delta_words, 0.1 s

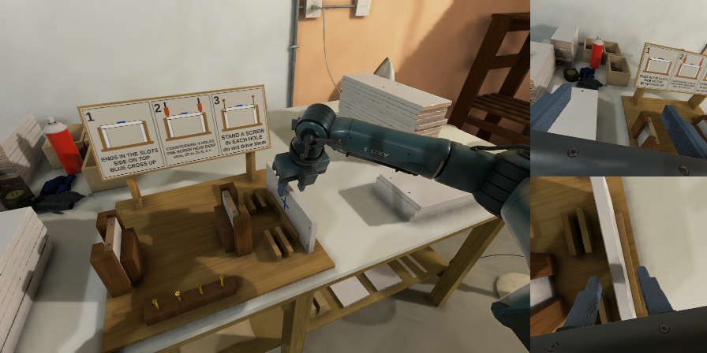R 64 392 499, -13 94 32, 93 0 37, 45. L -434 169 187, -17 30 94, 98 -3 19, 110. Base. Head -22 36. Camera 512, 0 58 81, 100 0 0

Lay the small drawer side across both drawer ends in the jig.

R down 2 away 1 tipaway 0 B500500500 E500500
